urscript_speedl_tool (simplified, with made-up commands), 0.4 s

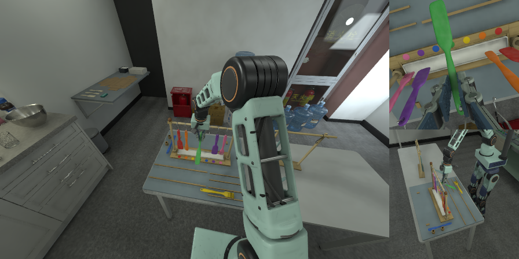R 37 582 562, 3 99 17, -98 0 17, 13. Base. Camera 1599, 0 67 74, 100 0 0

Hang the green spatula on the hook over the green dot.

speedl(in_tool([-0.013, -0.001, 0.036, 0.01, -0.29, 0.00]), a=5)
rq_move(237)
set_base([0.000, 0.000, 0.000])
